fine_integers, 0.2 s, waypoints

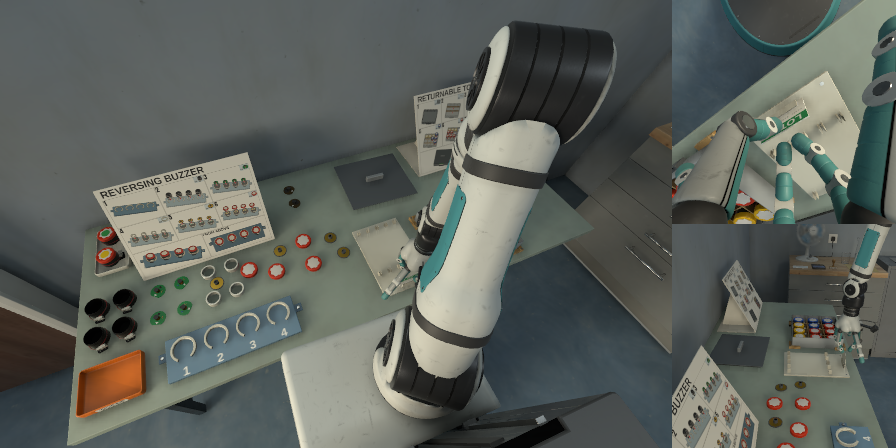R 310 -179 884, 0 0 -100, 100 5 0, 17, tips 0 -17 147, 113 -37 129, 10 14 147, -10 13 147, -109 -35 133. Base. Camera 9 162 1687, 55 -19 -82, -33 -95 0
31004,-17865,88412,21600,22781,-36,1741,0,-1687,14672,11301,-3658,12891,966,1361,14672,-970,1342,14666,-10914,-3524,13267,0,0,0

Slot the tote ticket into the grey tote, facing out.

31204,-17855,86908,21599,22775,-41,1763,0,-1624,14632,11312,-3652,12883,966,1344,14674,-946,1277,14590,-11242,-3622,12944,-4,-13,0
